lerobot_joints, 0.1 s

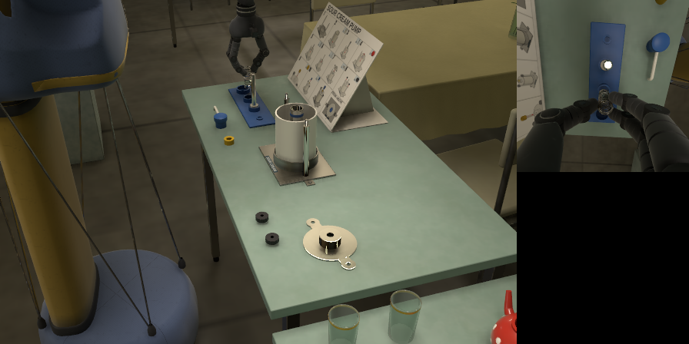R joints 96 -4 -111 107 -68 -1 13, 525 226 129, 0 1 -100, -99 -14 0, 15, tips 0 -18 176, 15 19 178, -15 20 178. Torso joints 783. Base. Camera 336 -1520 876, 10 83 -55, 99 -14 -3
{"j1.pos": 95.8, "j2.pos": -4.4, "j3.pos": -111.1, "j4.pos": 107.4, "j5.pos": -67.6, "j6.pos": -1.0, "j7.pos": 12.7, "grip.pos": 10, "thumb_x.pos": 0.0, "thumb_y.pos": -18.4, "thumb_z.pos": 176.4, "index_x.pos": 15.2, "index_y.pos": 18.7, "index_z.pos": 178.0, "middle_x.pos": -15.2, "middle_y.pos": 19.8, "middle_z.pos": 177.8, "t1.pos": 782.5, "forward.pos": 0.0, "left.pos": 0.0, "turn_left.pos": 0.0}

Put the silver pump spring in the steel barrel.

{"j1.pos": 99.1, "j2.pos": -2.7, "j3.pos": -108.2, "j4.pos": 109.8, "j5.pos": -69.4, "j6.pos": 2.3, "j7.pos": 13.6, "grip.pos": 0, "thumb_x.pos": 0.0, "thumb_y.pos": -11.5, "thumb_z.pos": 173.4, "index_x.pos": 15.2, "index_y.pos": 12.7, "index_z.pos": 176.0, "middle_x.pos": -15.2, "middle_y.pos": 13.7, "middle_z.pos": 175.8, "t1.pos": 782.9, "forward.pos": 0.0, "left.pos": 0.2, "turn_left.pos": 0.0}
